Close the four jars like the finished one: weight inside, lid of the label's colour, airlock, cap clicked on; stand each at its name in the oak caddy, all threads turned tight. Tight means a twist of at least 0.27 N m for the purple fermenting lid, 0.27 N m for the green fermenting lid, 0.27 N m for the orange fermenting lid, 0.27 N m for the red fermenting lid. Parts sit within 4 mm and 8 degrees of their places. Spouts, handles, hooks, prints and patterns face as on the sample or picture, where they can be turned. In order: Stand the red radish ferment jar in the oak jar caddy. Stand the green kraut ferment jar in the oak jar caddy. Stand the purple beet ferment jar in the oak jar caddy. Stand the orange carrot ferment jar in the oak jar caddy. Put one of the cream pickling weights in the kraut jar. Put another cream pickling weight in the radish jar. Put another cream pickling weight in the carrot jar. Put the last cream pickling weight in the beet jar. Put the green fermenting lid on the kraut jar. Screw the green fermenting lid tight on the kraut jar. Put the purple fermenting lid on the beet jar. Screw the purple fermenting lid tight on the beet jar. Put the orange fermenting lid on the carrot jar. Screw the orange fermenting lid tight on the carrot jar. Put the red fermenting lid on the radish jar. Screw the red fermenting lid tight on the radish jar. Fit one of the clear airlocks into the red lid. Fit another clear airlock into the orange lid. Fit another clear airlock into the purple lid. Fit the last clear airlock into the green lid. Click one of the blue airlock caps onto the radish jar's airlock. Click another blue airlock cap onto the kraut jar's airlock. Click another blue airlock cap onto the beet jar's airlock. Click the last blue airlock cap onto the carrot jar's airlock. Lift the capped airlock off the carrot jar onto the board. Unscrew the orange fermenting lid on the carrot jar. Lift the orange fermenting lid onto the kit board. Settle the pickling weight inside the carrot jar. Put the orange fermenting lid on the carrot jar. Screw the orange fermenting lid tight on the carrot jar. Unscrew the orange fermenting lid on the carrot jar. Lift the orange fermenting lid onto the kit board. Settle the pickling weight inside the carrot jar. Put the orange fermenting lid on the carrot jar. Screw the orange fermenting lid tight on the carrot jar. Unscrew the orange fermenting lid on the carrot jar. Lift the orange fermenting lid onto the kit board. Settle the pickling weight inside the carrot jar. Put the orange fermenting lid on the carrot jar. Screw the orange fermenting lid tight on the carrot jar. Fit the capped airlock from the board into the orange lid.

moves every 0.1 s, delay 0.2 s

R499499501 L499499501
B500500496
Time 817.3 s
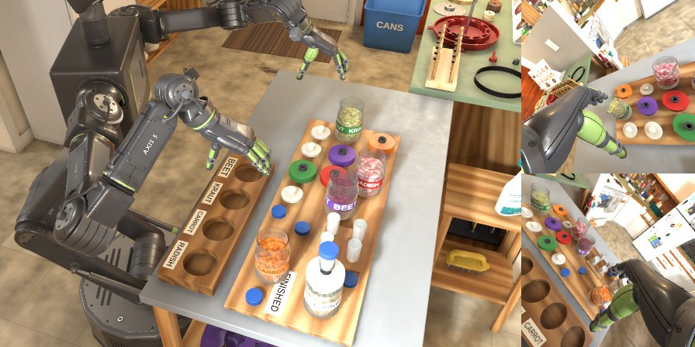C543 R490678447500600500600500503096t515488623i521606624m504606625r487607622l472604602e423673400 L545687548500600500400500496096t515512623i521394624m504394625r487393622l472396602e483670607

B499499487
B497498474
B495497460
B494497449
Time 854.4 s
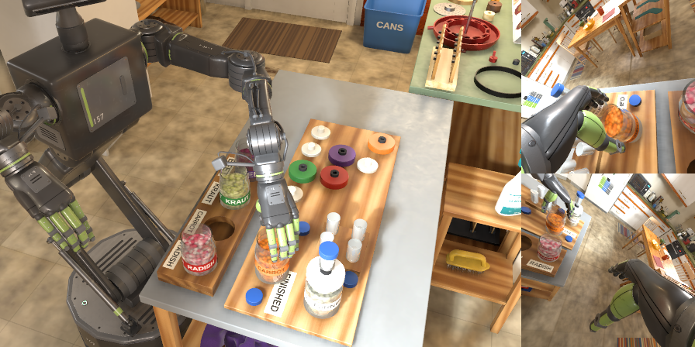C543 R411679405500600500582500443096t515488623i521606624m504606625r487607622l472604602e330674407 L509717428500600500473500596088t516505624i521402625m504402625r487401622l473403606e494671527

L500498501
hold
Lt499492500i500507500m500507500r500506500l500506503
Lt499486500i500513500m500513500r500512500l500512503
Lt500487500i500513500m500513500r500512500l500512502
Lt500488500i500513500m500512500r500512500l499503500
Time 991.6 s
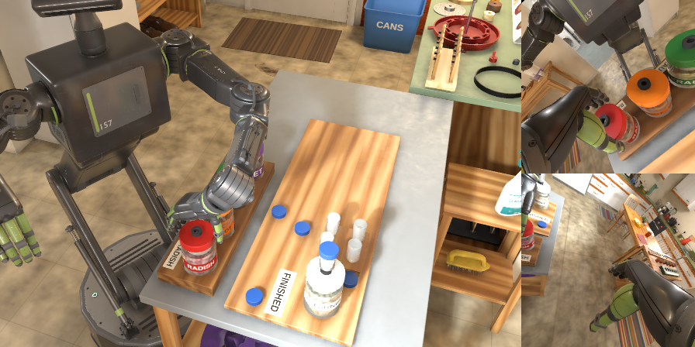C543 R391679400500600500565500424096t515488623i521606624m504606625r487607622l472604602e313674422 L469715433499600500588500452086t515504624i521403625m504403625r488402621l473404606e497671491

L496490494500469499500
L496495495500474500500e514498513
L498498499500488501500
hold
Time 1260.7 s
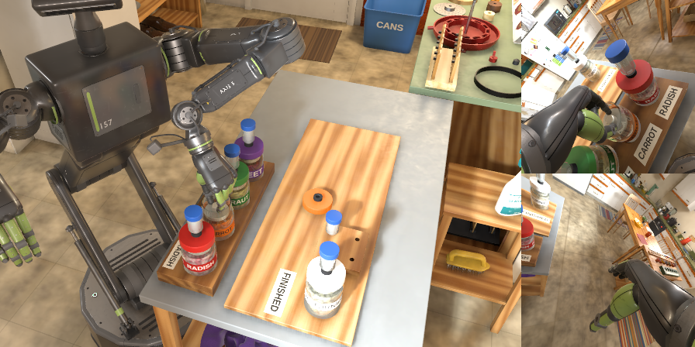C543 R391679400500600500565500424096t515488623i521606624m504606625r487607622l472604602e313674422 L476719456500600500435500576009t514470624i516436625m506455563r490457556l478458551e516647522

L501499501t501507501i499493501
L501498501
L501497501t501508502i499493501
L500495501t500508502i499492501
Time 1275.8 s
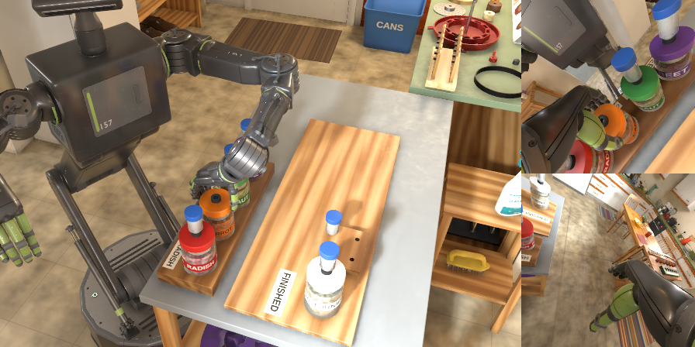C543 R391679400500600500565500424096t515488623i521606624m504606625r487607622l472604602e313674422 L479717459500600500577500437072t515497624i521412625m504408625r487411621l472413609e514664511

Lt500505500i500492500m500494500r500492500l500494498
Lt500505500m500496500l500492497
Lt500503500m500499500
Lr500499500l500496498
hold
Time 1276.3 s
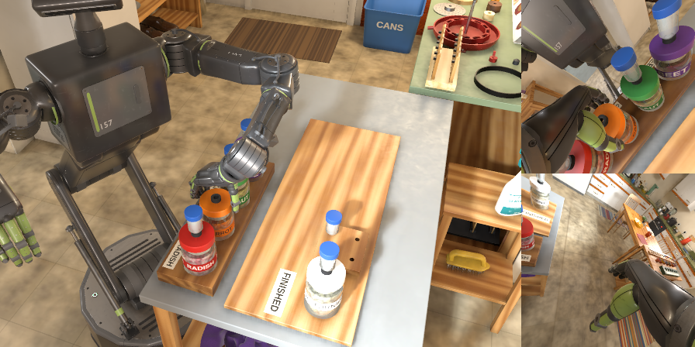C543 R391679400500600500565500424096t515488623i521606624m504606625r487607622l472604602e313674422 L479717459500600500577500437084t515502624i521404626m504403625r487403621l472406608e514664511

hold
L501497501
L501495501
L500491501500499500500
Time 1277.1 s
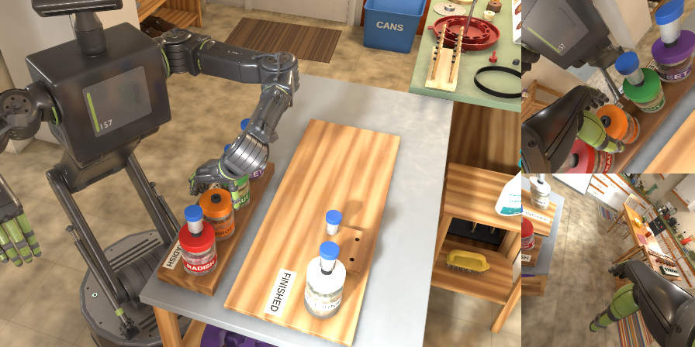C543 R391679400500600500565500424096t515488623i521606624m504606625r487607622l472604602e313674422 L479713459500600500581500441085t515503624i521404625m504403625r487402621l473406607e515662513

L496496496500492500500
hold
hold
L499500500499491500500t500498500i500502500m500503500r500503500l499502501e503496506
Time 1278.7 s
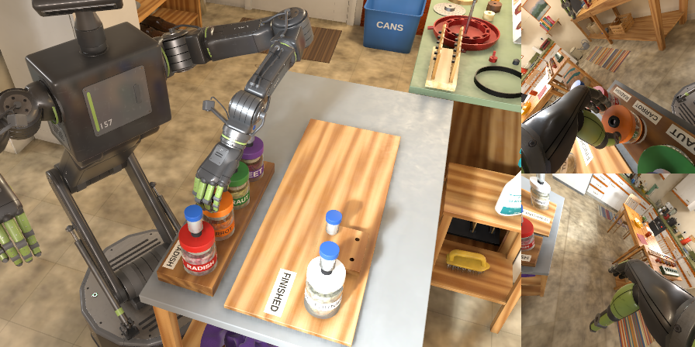C543 R391679400500600500565500424096t515488623i521606624m504606625r487607622l472604602e313674422 L476711456500600500559500581055t515488625i521418626m504418625r487417621l473415609e522647541

L499499502500469500500e495490495
L500499501500466500500e502507490
L501499500499463500500
L501498500498466500500
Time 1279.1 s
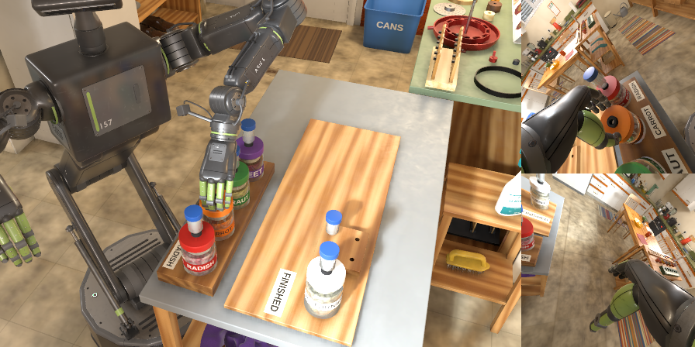C543 R391679400500600500565500424096t515488623i521606624m504606625r487607622l472604602e313674422 L476711456500600500515500599055t515488625i521418626m504418625r487417621l473415609e518635541

L500498500498473500500
L500499501500484500500
L500500501500493500500
hold
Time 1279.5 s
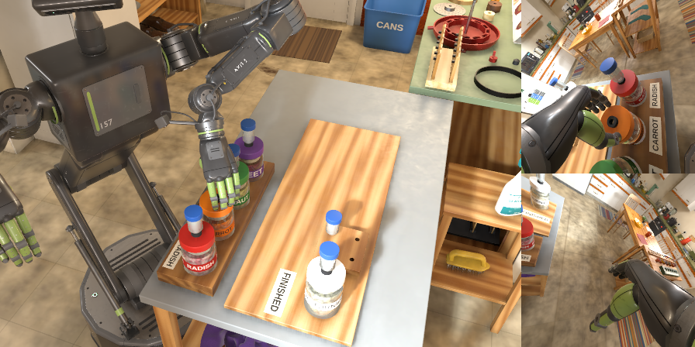C543 R391679400500600500565500424096t515488623i521606624m504606625r487607622l472604602e313674422 L476711456501600498468502595055t515488625i521418626m504418625r487417621l473415609e516636534

hold
hold
hold
L501503503
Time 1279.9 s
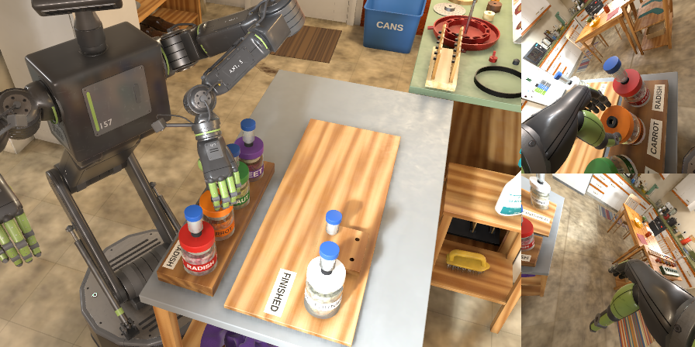C543 R391679400500600500565500424096t515488623i521606624m504606625r487607622l472604602e313674422 L476711456501600498462502593055t515488625i521418626m504418625r487417621l473415609e516636532

L502508505
L502511505
L501513504501503500500
L501514503501517500500
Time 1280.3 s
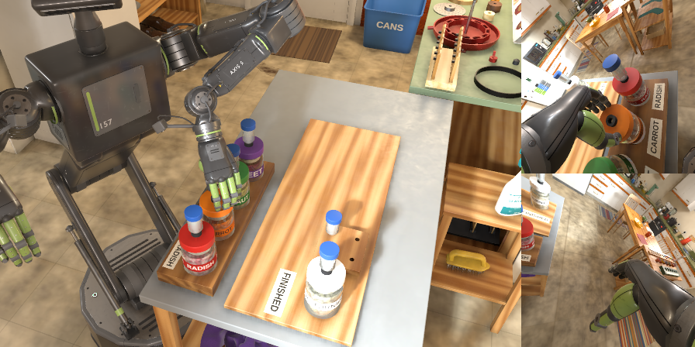C543 R391679400500600500565500424096t515488623i521606624m504606625r487607622l472604602e313674422 L476712456501600498462502593056t516488624i521418626m504418625r487417621l473415609e516637533

L502514503500531500500t499501500
L503514504500536500500e509510520
L503514504500535500500e503501513
L503514503500532500500t500501501m500500501e501502506
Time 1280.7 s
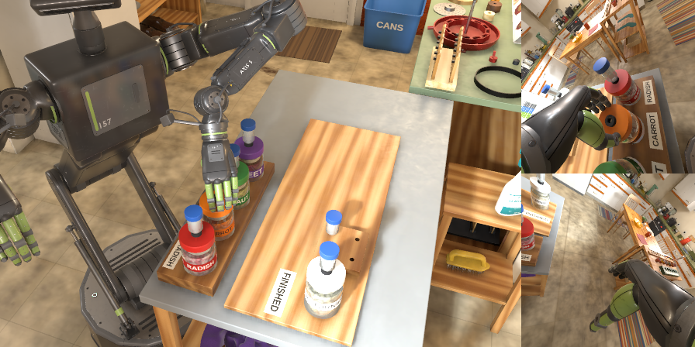C543 R391679400500600500565500424096t515488623i521606624m504606625r487607622l472604602e313674422 L476712456500600499492501600055t514488624i521418626m504418625r487417621l473415609e518638537

L503513502499529500500e507516505
L503513501499528501500e515535504
L503513501500531501500t501500501e519551502
L504514501500534501500t502499501m500497502e515552496
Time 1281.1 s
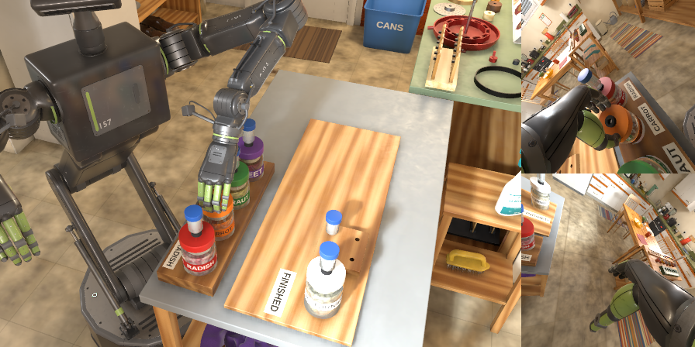C543 R391679400500600500565500424096t515488623i521606624m504606625r487607622l472604602e313675422 L476712456500600499536501593056t514490624i521418626m504419625r487417621l473415609e519638542

L504515501500537501500e508543488
L503516501500540501500m500496502e503534482
L502516501500542502500t498499501e499529476
L503517500500542502500t497498501m500495502e495524470
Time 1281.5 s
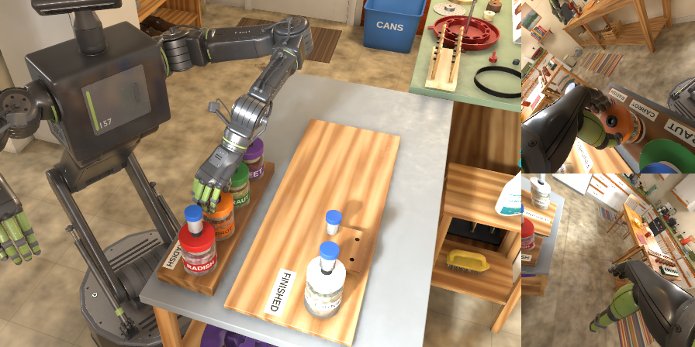C543 R391678401500600500565500424096t515488623i521606624m504606625r487607622l472604602e313674422 L476712456501600500577500564056t518490625i521418626m504420625r487417621l473415609e524655539

Re499498501 L503518499500541502500t496498500m499494502e492521467
L503518499500541502500t496497500m499493502e489518464
L503518498501534502500i500502500m499497501
L502518498501519502500t497491499i500505499m499501500
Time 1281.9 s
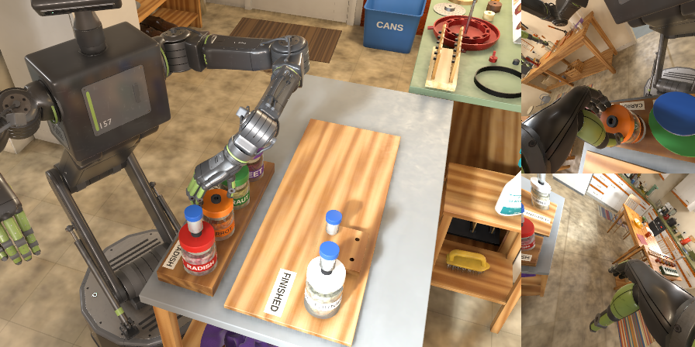C543 R391678401500600500565500424096t515488623i521606624m504606625r487607622l472604602e313674422 L476713457500600499599500510056t518490625i521418626m505420625r487417621l473415609e522662528

Lt496488499i500506499m500502500
Lt494491499m500504500r500509500l500508500
Lt494493500i500504500
L503517499501503502500t494496500i500502500m500503501
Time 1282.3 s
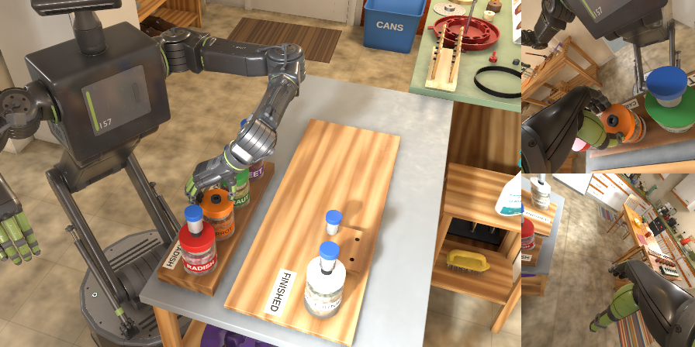C543 R391678401500600500565500424096t515488623i521606624m504606625r487607622l472604602e313674422 L476713456501600499599499487056t522490624i521419625m504420624r487417621l473416609e519663520

L503517500501507502500t494497500m500502501
L504517500501510502500i500501500
L504517500501512502500t493498500
L504517501501512502500m500501501
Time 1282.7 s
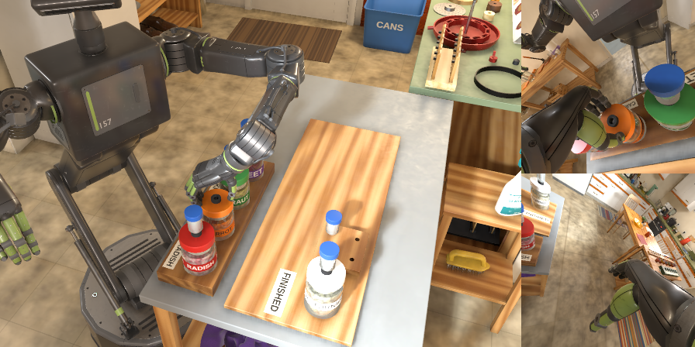C543 R391678401500600500565500424096t515488623i521606624m504606625r487607622l472604602e313674422 L476713456500600499598500481056t522491624i521420625m504420624r487425621l473423609e519663519

L504517501502512502500t492499501
L504517501502512501500i501501500
L504517500501512501500
L504517500502512502500
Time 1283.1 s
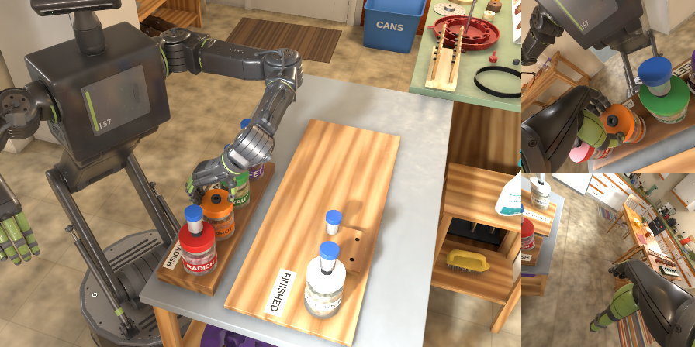C543 R391678401500600500565500424096t515488623i521606624m504606625r487607622l472604602e313674422 L476713457500600499594500467055t523490624i520419625m503421624r487425621l473423609e517664516

L504517500502512502500e494506489
L503517500502510502500t494500500
L503517500
hold
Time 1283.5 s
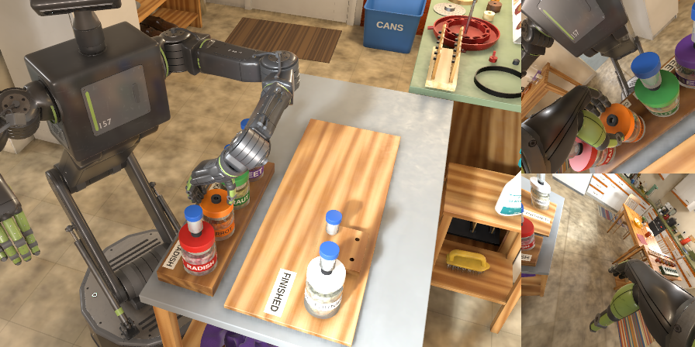C543 R391678401500600500565500424096t515488623i521606624m504606625r487607622l472604602e313674422 L476713457500600499588499453055t521490624i521418625m503421624r487425621l473423609e515664513

hold
L503517500502504501500
L503517500502507501500
L503518500502508502500
L503518500502508502500
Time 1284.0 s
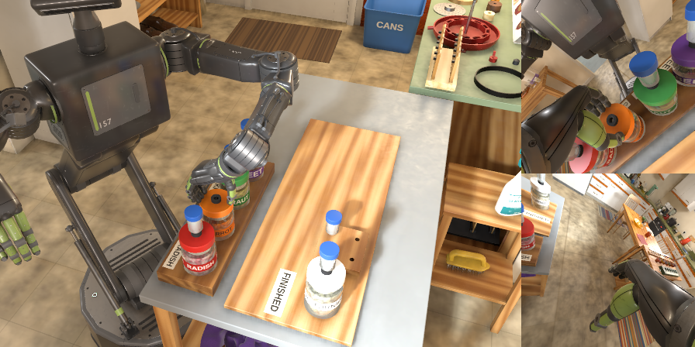C543 R391678401500600500565500424096t515488623i521606624m504606625r487607622l472604602e313674422 L476713457500600499587499450055t522490624i521418625m503422624r487425621l473423609e515664512

L503518500502508501500
L503518499502508501500
hold
L503518500502503502500
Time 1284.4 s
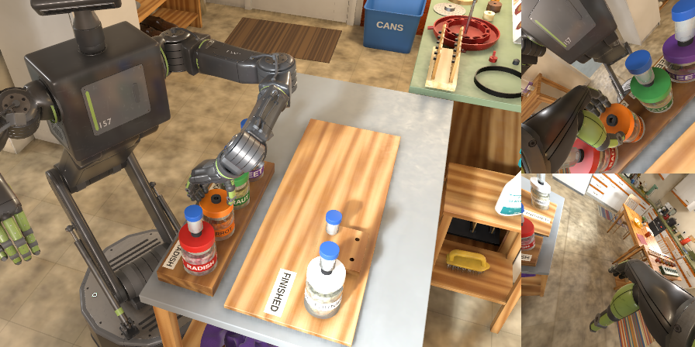C543 R391678401500600500565500424096t515488623i521606624m504606625r487607622l472604602e313674422 L476713457500600499582499442055t523490624i521418625m503422624r487425621l473423609e513664510

hold
hold
L502518499502504502500
L502518499502506502500
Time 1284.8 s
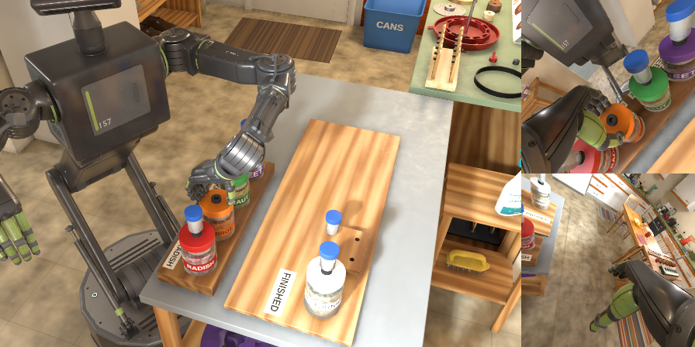C543 R391678401500600500565500424096t515488623i521606624m504606625r487607622l472604602e313674422 L477713457500600499580499440054t524490623i521418625m503422624r487425621l473423609e513664509

L502518499502506502500
L502518499502506502500
hold
hold
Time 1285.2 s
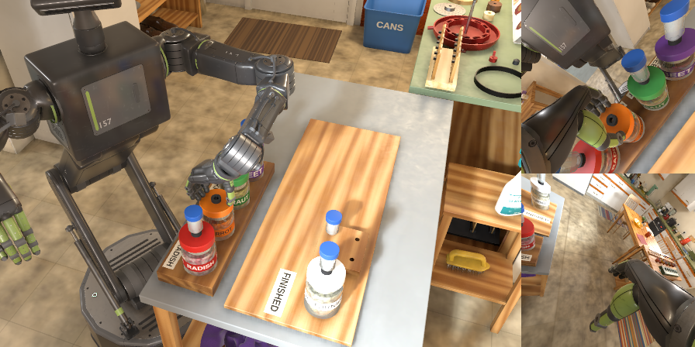C543 R391678401500600500565500424096t515488623i521606624m504606625r487607622l472604602e313674422 L476713457500600499576499436054t524490623i521418625m503422624r487425621l473423609e512664508

L502517500502501502500
L502517500502499502500
L502516500502498502500
L502516499502498502500
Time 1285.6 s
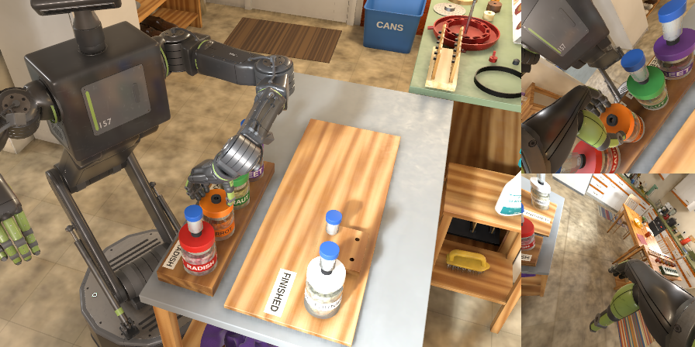C543 R391678401500600500565500424096t515488623i521606624m504606625r487607622l472604602e313674422 L476713457501600500576499435054t524490623i521419625m503423624r487425621l473423609e512664508

L502514499501498502500
L502513499501498502500
L501511499
L501510499
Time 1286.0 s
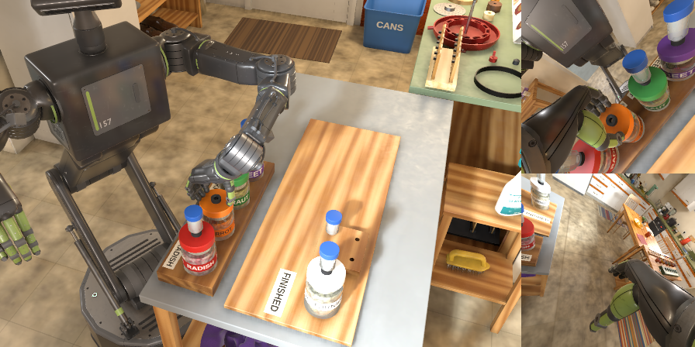C543 R391678401500600500565500424096t515488623i521606624m504606625r487607622l472604602e313674422 L477713457500600499579499439055t521490624i522418625m504422624r487425621l473423609e513664509

L501508500
L500506500
L500505500
L500503500
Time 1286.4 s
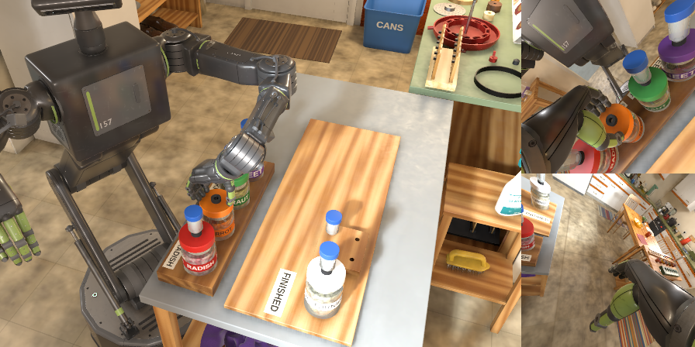C543 R391678400500600500565500424096t515488623i521606624m504606625r487607622l472604602e313674422 L477713457500600500580500439054t521489624i522418625m504422624r487425621l473423609e513664509

L500502500e498498497
L499500500
L499499500t494499500i500499500m500496500r500492500l500492500
L499498501
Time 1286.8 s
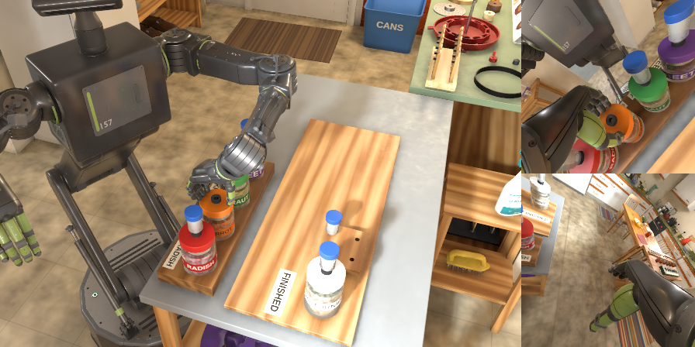C543 R391679400500600500565500424096t515488623i521606624m504606625r487607622l472604602e313674422 L477713457500600501579501439053t521489624i521419625m504421625r487425621l473423609e513664509

L500496502t499499500
L500494503500500500500
L500493502
L500493501
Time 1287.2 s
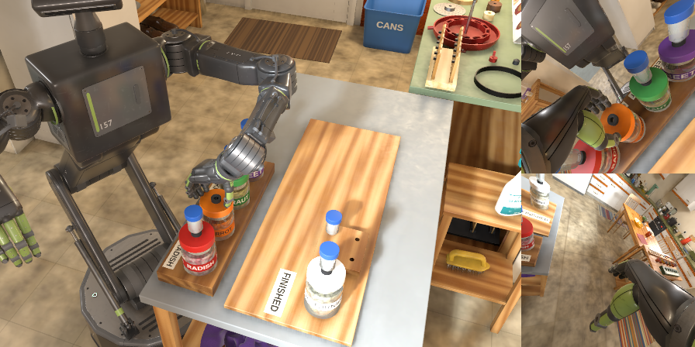C543 R391679400500600500565500424096t515488623i521606624m504606625r487607622l472604602e313674422 L477712457499600501579501439055t515488624i521419625m504418625r487418621l473415609e513663509

L500494501
L500495501
hold
hold
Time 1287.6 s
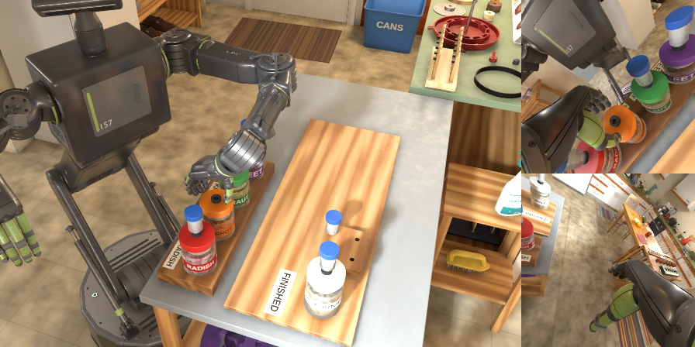C543 R391679400500600500565500424096t515488623i521606624m504606625r487607622l472604602e313674422 L477709457499600501579502439056t515489624i521418625m504418625r487418621l473415609e513662509

hold
L500492502499500499500
L500485502
L500487502
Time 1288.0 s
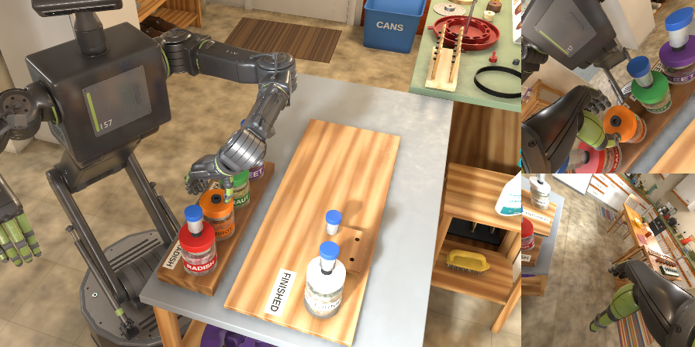C543 R391679400500600500565500424096t515488623i521606624m504606625r487607622l472604602e313674422 L477709457499600501579501439055t515489624i521418625m504418625r487418621l473415609e513662509

hold
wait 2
Lt500501501i500498501
Lt500506501i500492501m500496501r500506499l500501500
Lt500514501i501488501m501488501r501526488l502518499
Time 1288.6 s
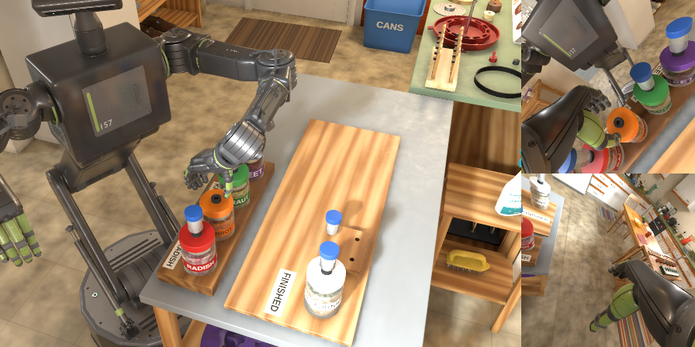C543 R391679400500600500565500424096t515488623i521606624m504606625r487607622l472604602e313674422 L477705457500600500579500439056t515489624i521418625m504418625r487418621l473415609e513660509

Lt500519499i502482499m502481501r502538468l506539485
Lt500517498i502484498m502481500r503533455l507543461
Lr501515460l503525457
Lm501495499r501503478l500506470
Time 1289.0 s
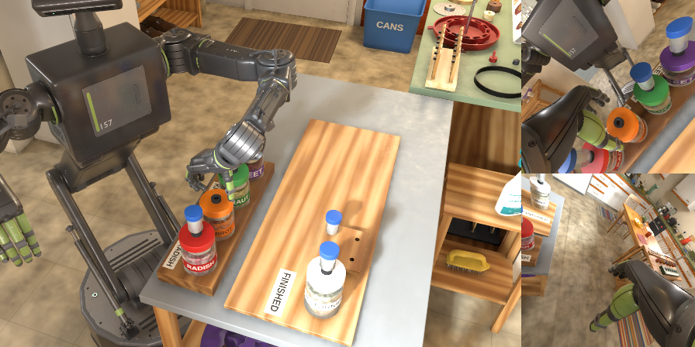C543 R391679400500600500565500424096t515488623i521606624m504606625r487607622l472604602e313674422 L477705457500600500579500439089t515506625i523401626m505402626r489452598l477447601e513660509

Ll500499487
hold
Lt500498501i500502501m500501500r500500498l501499497
L500492501500499499500t500484501i500514501m500512500
